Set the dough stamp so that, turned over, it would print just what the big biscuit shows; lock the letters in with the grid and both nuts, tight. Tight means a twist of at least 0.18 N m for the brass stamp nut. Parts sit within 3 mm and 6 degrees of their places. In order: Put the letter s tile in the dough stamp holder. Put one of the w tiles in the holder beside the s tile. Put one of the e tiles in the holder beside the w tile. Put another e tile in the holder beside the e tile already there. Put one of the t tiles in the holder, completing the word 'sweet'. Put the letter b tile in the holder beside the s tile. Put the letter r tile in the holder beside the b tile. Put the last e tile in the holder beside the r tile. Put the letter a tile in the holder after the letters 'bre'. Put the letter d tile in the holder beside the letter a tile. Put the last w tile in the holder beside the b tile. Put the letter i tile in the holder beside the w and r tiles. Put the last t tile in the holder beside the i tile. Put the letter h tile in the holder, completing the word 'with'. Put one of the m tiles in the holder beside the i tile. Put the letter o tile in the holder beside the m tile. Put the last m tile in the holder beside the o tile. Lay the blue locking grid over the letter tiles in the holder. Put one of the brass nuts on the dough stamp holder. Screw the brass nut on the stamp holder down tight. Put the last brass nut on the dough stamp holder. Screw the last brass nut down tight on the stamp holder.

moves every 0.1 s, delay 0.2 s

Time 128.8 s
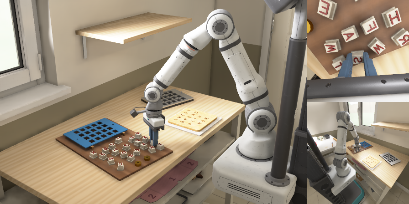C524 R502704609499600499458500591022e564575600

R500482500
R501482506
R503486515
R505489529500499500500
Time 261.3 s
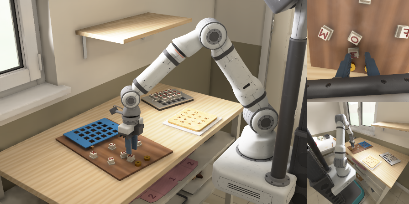C524 R480698579499600501553500585029e553582587

hold
hold
hold
R500507500
R500514500500500501500
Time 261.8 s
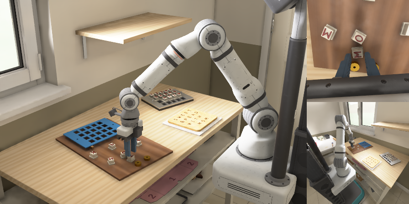C524 R480698578499600500553500585029e553582587

R500516500
R500511500
R500506500
hold
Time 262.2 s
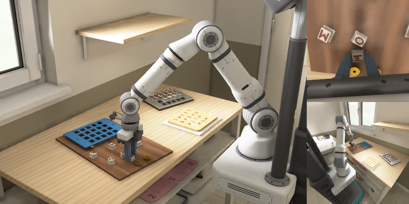C524 R480703578498600500553501585029e550584586

hold
hold
R500499500500500500471
hold
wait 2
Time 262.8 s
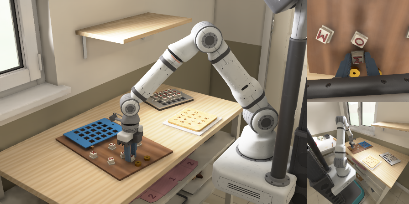C524 R480704578498600500553501585027e550584586

hold
hold
R500497500
R500491500
R500485500
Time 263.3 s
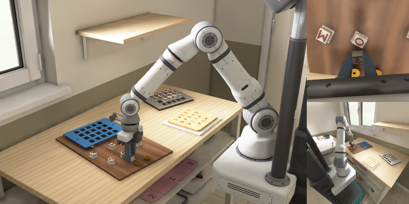C524 R480704578498600500553501585022e550584586

R501481500
R502483505500502500500
R505486514500506500500
R510490527500511500500
